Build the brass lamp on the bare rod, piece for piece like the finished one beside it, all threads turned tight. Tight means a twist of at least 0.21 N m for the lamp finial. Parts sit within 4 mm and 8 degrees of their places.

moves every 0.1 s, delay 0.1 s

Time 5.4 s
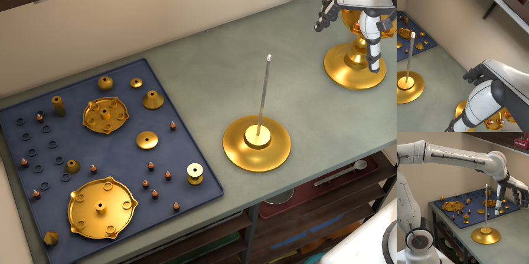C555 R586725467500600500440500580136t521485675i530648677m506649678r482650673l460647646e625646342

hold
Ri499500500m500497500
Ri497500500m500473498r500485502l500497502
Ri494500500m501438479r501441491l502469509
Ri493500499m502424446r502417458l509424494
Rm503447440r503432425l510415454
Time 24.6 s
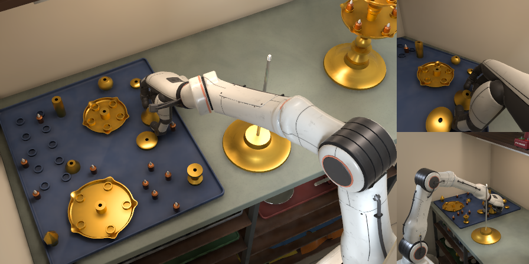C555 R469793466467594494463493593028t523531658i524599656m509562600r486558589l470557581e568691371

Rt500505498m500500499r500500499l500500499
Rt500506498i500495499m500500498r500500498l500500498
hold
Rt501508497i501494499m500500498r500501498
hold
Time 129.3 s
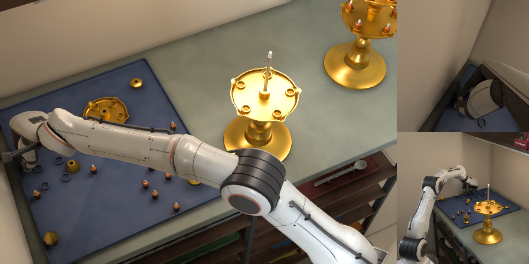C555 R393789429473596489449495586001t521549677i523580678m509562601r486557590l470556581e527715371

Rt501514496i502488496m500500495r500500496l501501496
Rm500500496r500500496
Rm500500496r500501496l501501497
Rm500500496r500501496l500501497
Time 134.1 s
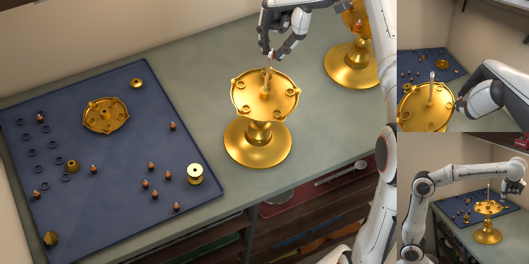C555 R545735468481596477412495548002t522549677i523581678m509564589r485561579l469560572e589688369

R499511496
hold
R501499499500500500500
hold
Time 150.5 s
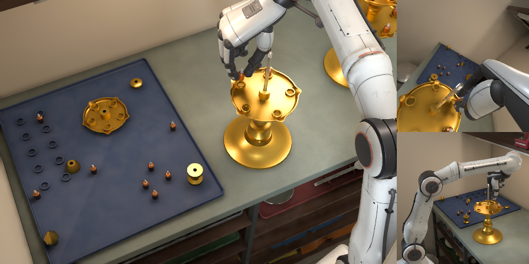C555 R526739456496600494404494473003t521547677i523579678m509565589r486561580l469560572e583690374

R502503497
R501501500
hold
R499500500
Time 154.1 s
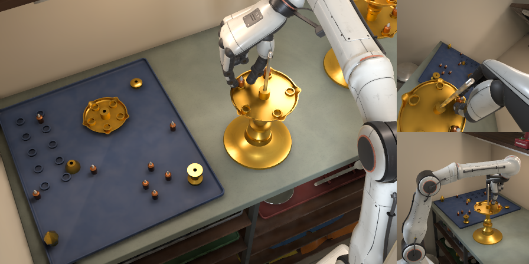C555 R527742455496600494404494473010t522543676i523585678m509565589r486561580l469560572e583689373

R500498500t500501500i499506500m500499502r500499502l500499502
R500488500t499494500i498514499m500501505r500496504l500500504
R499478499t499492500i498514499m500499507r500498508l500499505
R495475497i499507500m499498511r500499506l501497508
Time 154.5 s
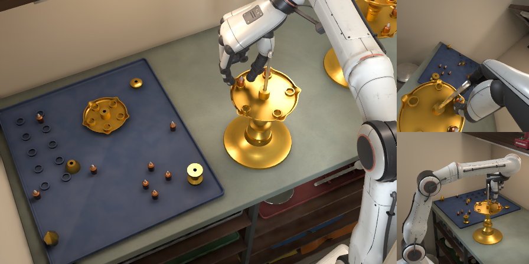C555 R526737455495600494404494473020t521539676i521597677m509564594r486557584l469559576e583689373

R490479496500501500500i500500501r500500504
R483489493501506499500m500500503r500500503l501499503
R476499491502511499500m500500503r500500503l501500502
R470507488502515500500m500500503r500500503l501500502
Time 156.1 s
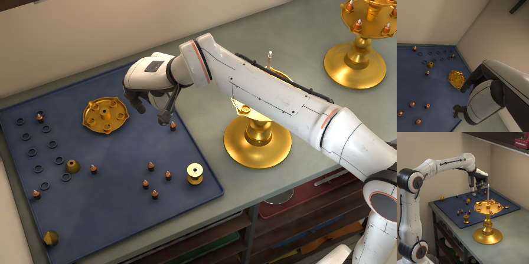C555 R469755436503600506422499563022t521537676i521598678m509561605r486557594l469555584e581686353

R462517486503518499500
R462517487503518499500
R463517487504517500500
R463517487504517500500
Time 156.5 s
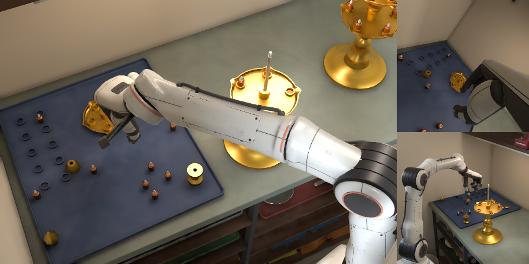C555 R454762431507599509440497580022t521537676i521598678m509561605r486557594l469555584e567689357

R464518487503517499500
R469522489502514499500
R476525491501511500500
R485525494501506500500
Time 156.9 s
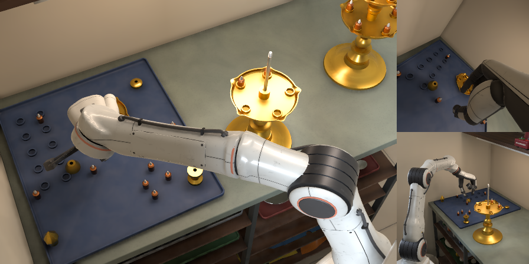C555 R440772426510599510459495591022t521537676i521598678m509561605r486557594l469555584e550695359

R493521497
R498512499
hold
hold
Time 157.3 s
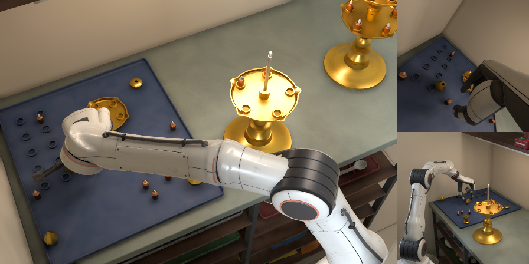C555 R438778426511599511460494592022t521537676i521598678m509561605r486557594l469555584e547697360

hold
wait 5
R498504497
R495511495500499500500
R495518495
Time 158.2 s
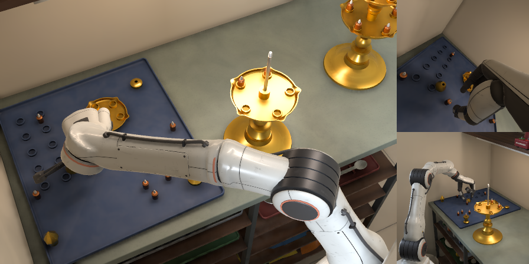C555 R437779425511599511460494591022t521537676i521598678m509561605r486557594l469555584e545698360

R498520498
R500517499
R501513500
R502507500
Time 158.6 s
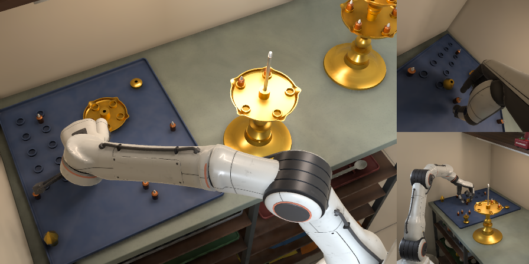C555 R436788424511599511459494591022t521537676i521598678m509561605r486557594l469555584e543699360

hold
hold
Rt500502500i500495499
Rt500504500i500493499
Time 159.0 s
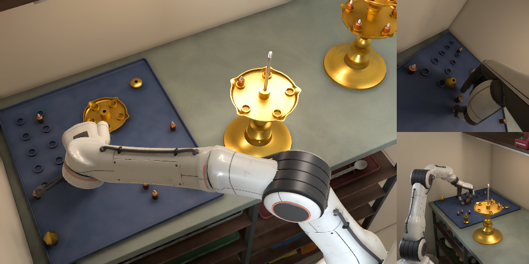C555 R436789424511599511459494591021t521537676i521597678m509561605r486557594l469555584e543699360

Ri500494500
Rt500504500i500496500
Rt500503500i500496500
Rt500503500i500495500
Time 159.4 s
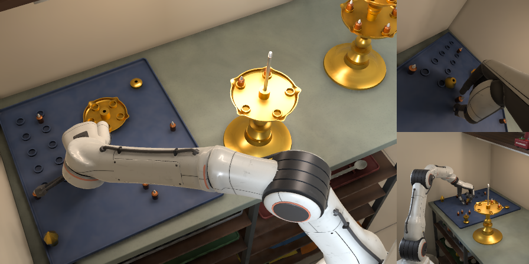C555 R436789424511599511459494591013t521541676i522591678m509561605r486557594l469555584e543699360

Rt500503500i500495500
Rt500504500i501495500
Rt500504500i501495500
Rt500504500i501495500
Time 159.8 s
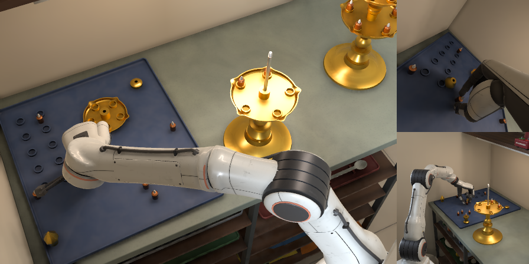C555 R436789424511599511459494591005t522546676i523584678m509562605r486557594l469555584e543699360

Rt499504500i500495500
Rt499500500i500499500
Rt501504499i501495498m500500499r500500499l501500499
Rt502509497i502490496m500500496r500500496l501501496
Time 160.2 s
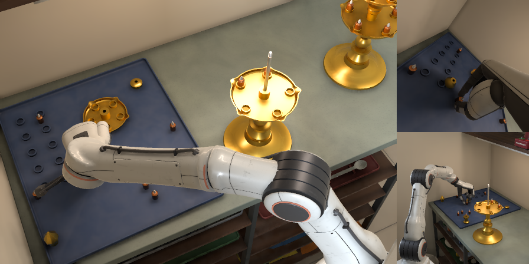C555 R436789424511599511459494591003t521547677i523581678m509562605r486557594l470555584e543699360

Rt502512496i502488496m500500495
Rm500500495r500500496l501501496
Rt501512497m500500495r500500496l501501496
Rm500500496r500500496
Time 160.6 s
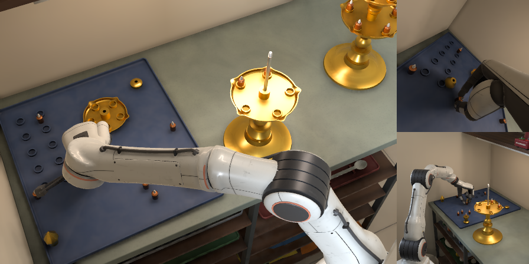C555 R436789424511599511459494591001t522548676i523580678m509562599r486557589l470556580e543699360

Rm500500496r500501496l500501497
Rm500500496r500501496l500501497
hold
R501497500m500500496r499501496l500501497
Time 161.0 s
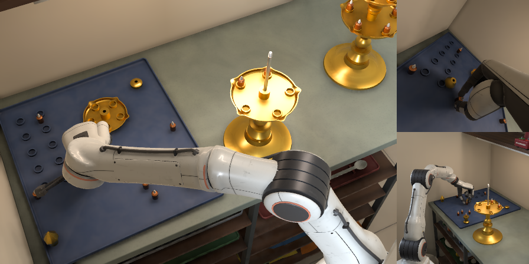C555 R436789424511599511459494591001t521548676i523580678m509562594r486558584l470558575e543699360

R501488500
R503478500m500501497r499502498l500501498
R510472501500498500500
R518471502500496500500m500501498r500502499
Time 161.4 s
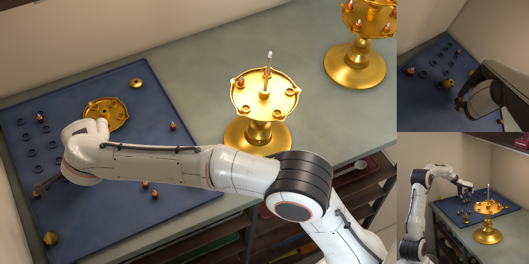C555 R437781424511599511458494591002t521548676i523580678m509563590r486560580l469559573e546697359

R528472504500492500500
R537474505499489500500
R544474506499488500500
R546474506500487500500
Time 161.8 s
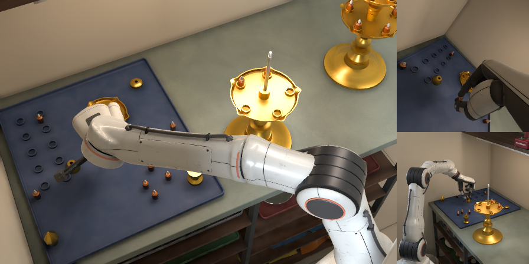C555 R450771426509599512447495585002t521548676i523580678m509564589r486561580l469559572e564689356

R547474506500487500500
R546474506500487500500
R546473507500487500500
R547473507499487500500
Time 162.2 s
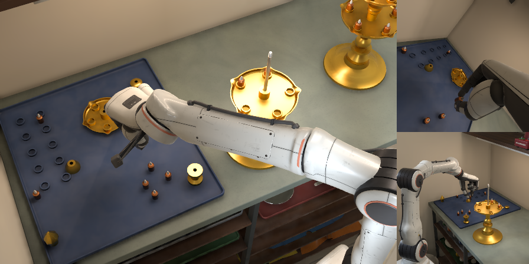C555 R470760429506599514431494572002t521548676i523580678m509564589r486561580l469559572e585685349

R547474507499487499500
R546474507500487499500
R547474507500487499500
R546475507499487499500
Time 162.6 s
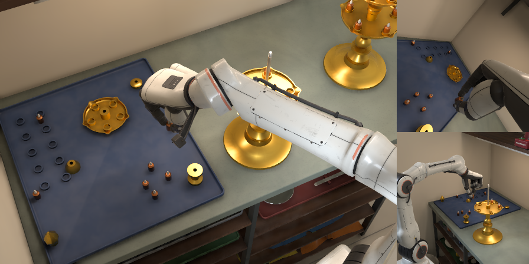C555 R490748432502599515417493556002t521548676i523580678m509564589r486561580l469559572e598686339

R546474507499487499500t502512496
R547473508499487499500
R546475507499487498500
R544476507499487498500
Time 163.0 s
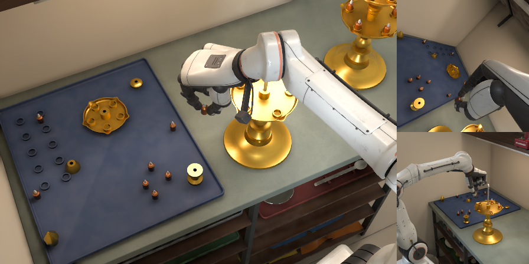C555 R510737435499599516408493538002t522549676i523580678m509564589r486561580l469559572e599687330

R539479507499489498500
R534484506499491498500
R525495504498494498500
R517504503498496498500
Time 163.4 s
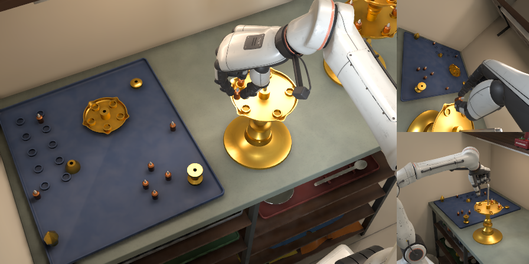C555 R526729437496599516403493523002t522549676i523580678m509564589r486561580l469559572e595687329

R509514502
R504518501
R502512500
hold
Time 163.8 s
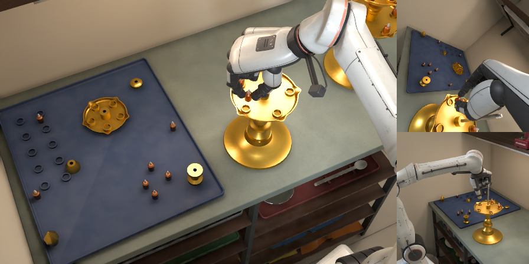C555 R529735438497599515402494520002t522549676i523580678m509564589r486561580l469559572e595687329

hold
hold
hold
hold
R500500500t503511497
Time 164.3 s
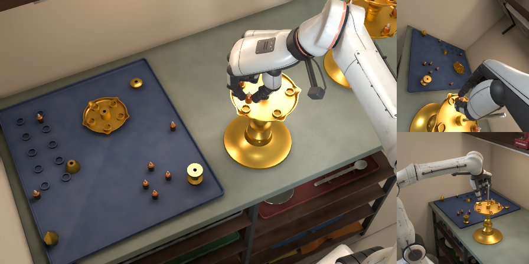C555 R529735438498599514402495521002t522549676i523580678m509564589r486561580l469559572e595687329

R500501500
hold
R500500500
hold
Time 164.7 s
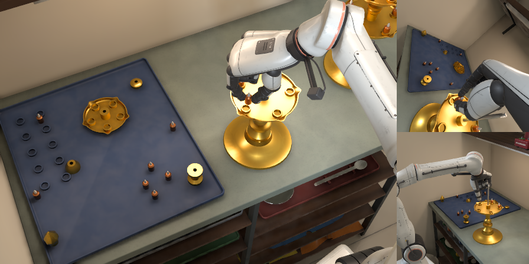C555 R529735438498599514402495521002t523548676i523580678m509564589r486561580l469559572e595687329

hold
R499508498
R498515496
R499512497
R500504499
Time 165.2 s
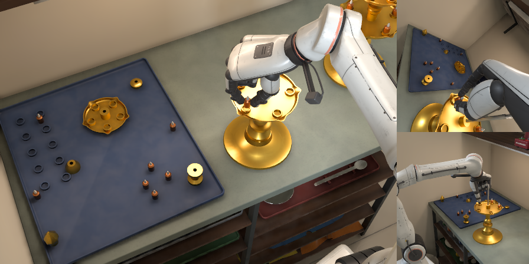C555 R528740437498599514402495521002t523548676i523580678m509564589r486561580l469559572e596687328

R501501500
hold
R501500501
R500500501
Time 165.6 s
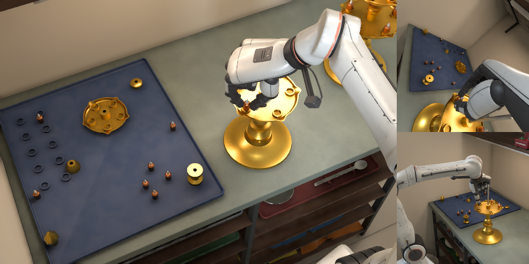C555 R529740437498599514402495521002t523548676i523580678m509564589r486561580l469559572e595687328

R499500501
R498500500
R499500499
R501501498
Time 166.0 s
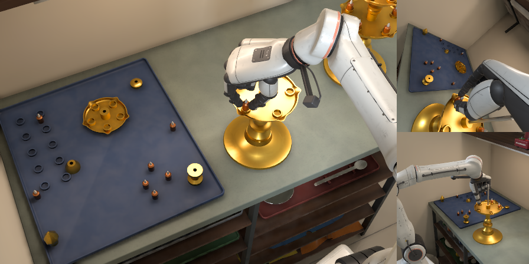C555 R528740437498599514402495521002t523548676i523580678m509564589r486561580l469559572e596687328

hold
R502500500
R502500501
R502501502
